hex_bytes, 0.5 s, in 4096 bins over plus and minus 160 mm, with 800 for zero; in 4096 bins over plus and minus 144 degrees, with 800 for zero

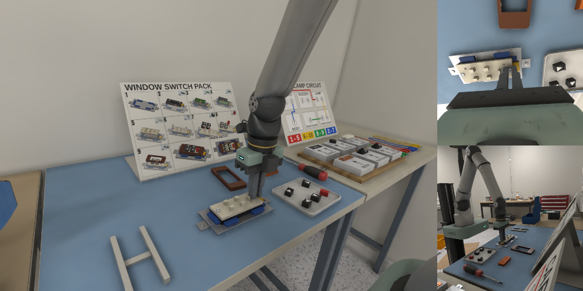R 110 305 479, 0 100 0, 84 0 54, 7. Camera 346, 2 36 93, 100 -6 0

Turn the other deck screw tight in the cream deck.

7FC7FD801802800B5DFFF
